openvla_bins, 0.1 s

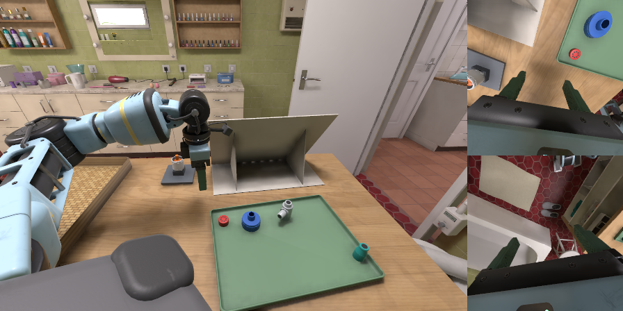R 395 287 -40, 0 85 53, -67 -39 63, 110. L -95 62 557, -1 85 53, 24 52 -82, 75. Base. Head 48 32. Camera 477, 0 -85 -53

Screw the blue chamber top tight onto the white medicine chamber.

128 128 128 128 128 128 255 145 133 121 128 104 112 174 128 128 128 128 128
